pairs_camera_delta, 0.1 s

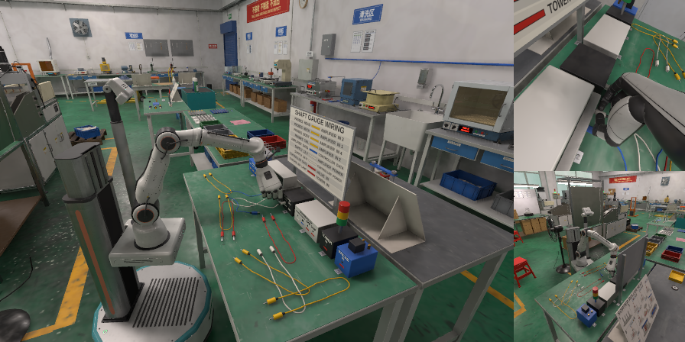R 100 136 1367, 14 68 72, 37 64 -68, 0, tips 22 54 154, 26 80 156, 9 64 89, -14 61 79, -31 60 72. Base. Camera 1554, 0 -91 -42

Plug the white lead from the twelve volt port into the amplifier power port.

position x=+4 y=-2 z=+2 rotation rx=-0.1 ry=-0.3 rz=-0.3 thumb thumb_x=+4 thumb_y=+12 thumb_z=-5 index index_x=+2 index_y=-13 index_z=-7 middle middle_x=+0 middle_y=+0 middle_z=+0 ring ring_x=+0 ring_y=+0 ring_z=+0 little little_x=+1 little_y=+0 little_z=+0 | base forward=+0 left=+0 turn_left=+0.0
